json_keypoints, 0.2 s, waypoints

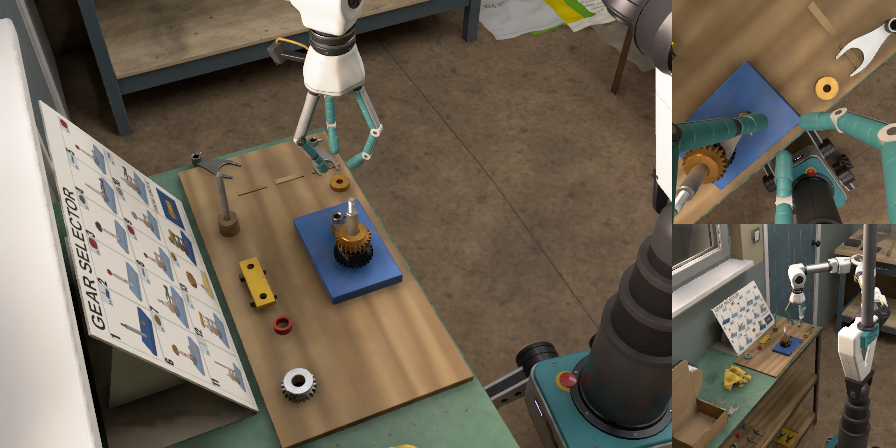R 507 -187 135, 1 -2 -100, -90 -43 0, 32, tips 0 -23 199, 19 11 199, -19 11 199. Base. Camera 675 654 911, -13 -67 -73, -97 23 -4
{"arm": {"points": [506.2, -184.0, 255.0, 530.4, -175.2, 135.0, 483.4, -197.9, 135.2], "thumb": [0.0, -22.9, 199.2], "index": [19.3, 10.9, 199.3], "middle": [-19.3, 11.3, 199.0]}, "base": [0.0, 0.0, 0.000]}

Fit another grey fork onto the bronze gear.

{"arm": {"points": [506.7, -250.0, 229.7, 524.3, -244.8, 109.7, 490.1, -260.1, 109.8], "thumb": [0.0, -17.4, 198.7], "index": [13.6, 7.8, 198.3], "middle": [-14.5, 8.3, 198.1]}, "base": [0.1, 0.2, 0.000]}
